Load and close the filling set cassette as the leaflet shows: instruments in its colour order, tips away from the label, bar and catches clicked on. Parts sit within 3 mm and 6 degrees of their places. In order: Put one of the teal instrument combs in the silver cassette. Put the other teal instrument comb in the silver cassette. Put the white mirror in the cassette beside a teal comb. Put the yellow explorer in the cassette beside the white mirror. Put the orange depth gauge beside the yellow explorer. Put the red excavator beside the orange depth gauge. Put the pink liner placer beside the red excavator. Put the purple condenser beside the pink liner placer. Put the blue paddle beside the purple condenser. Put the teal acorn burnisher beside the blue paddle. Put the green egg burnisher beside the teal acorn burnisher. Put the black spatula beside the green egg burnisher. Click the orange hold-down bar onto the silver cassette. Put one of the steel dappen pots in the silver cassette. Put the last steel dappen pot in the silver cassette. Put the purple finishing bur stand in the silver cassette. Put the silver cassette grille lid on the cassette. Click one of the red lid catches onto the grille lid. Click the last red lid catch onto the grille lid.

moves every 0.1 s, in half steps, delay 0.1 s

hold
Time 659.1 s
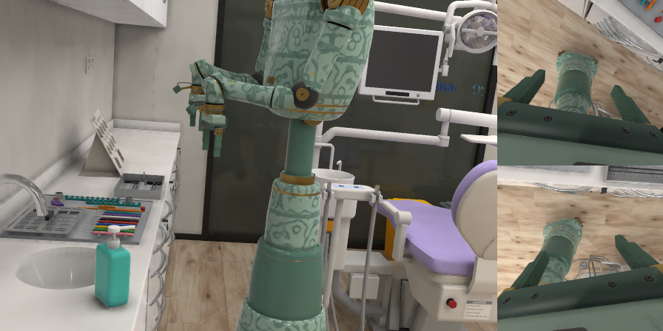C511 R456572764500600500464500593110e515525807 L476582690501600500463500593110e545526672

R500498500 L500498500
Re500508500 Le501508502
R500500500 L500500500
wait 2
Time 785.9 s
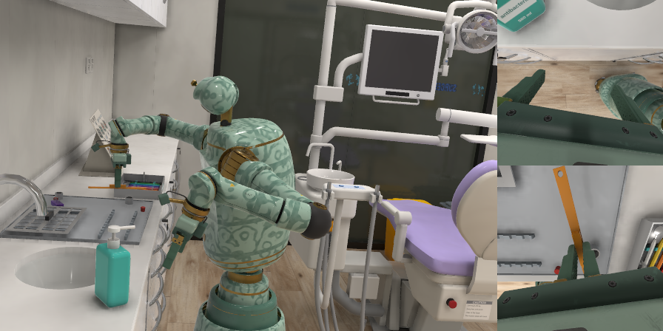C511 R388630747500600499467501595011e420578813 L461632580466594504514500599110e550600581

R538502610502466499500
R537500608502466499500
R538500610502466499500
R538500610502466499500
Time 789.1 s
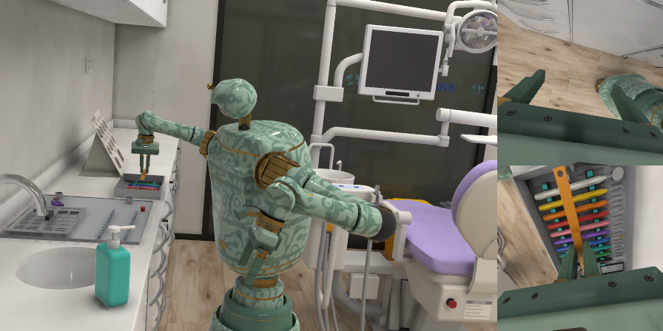C511 R401630811500600500400500492011e471592818 L508632564466594496488500599110e593600587

hold
hold
hold
R501536497
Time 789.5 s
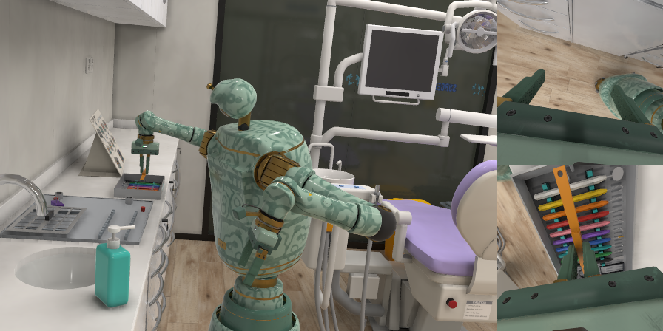C511 R401630811500600500400500492011e471592818 L507632564466594496488500599110e593600587

R501568495
R501560495499500503500e513534494
R501532497
R502516499
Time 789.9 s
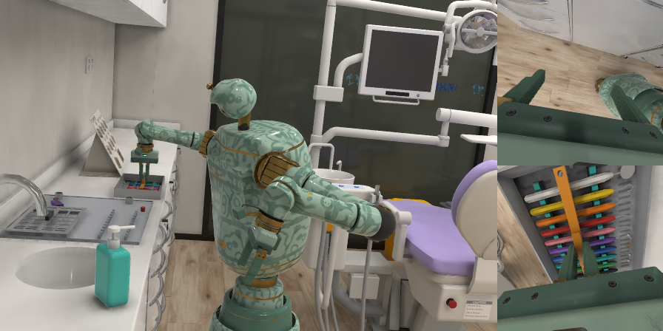C511 R401640810500600500400500493011e472596818 L507632564466594496488500599110e593600587

R500514500
R500508500
hold
hold
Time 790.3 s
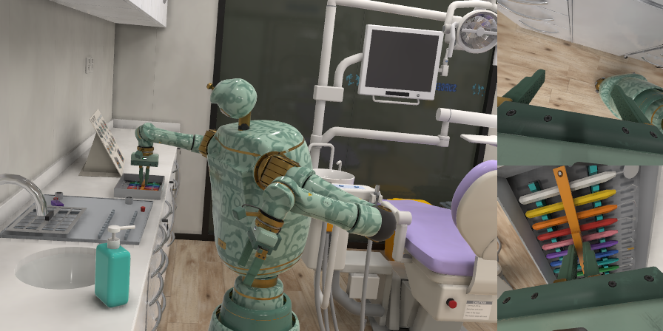C511 R401642810499600500400499492011e473598817 L507632564466594496488500599110e593600587

R500508500
R500512500
R501518502
R501522502
R501526502
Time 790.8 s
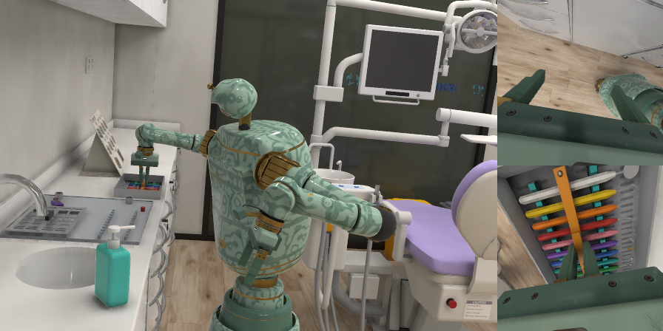C511 R401643810499600500400499492011e473598817 L508633564466594496488500599110e593600587

R501526502
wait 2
R501518502
R501508502
R501502502
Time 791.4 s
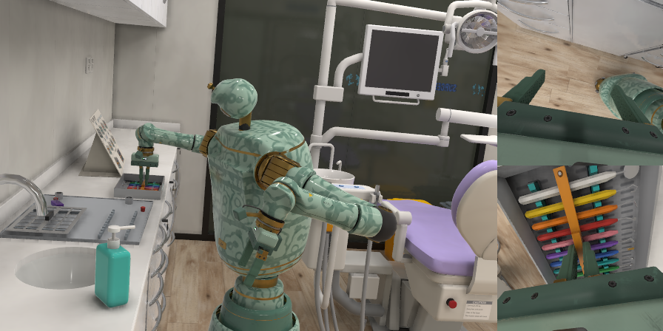C511 R401643810498600500400498492011e473598817 L508633564466594496488500599110e593600587

R500496500e495504499
Re497504499
hold
hold
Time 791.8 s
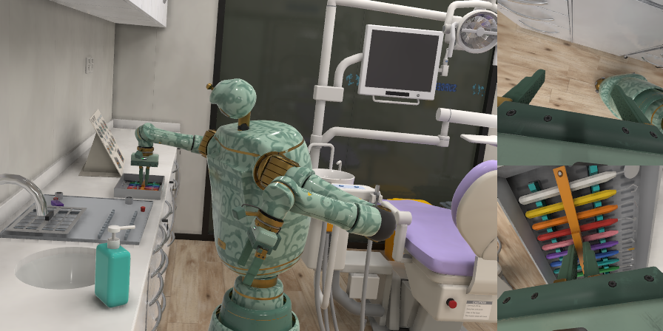C511 R401643810499600500400499493011e473598817 L507632564466594496488500599110e593600587

R500496500500500500515
hold
hold
hold
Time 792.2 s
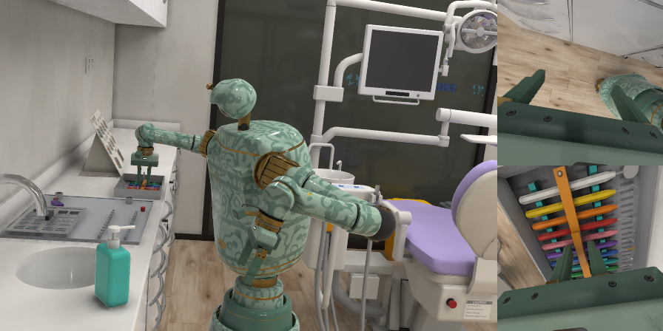C511 R401642810499600500400499492026e473598817 L507632564466594496488500599110e593600587

R501494502
R499464498
R494434494
R478434478499510498500e469462502
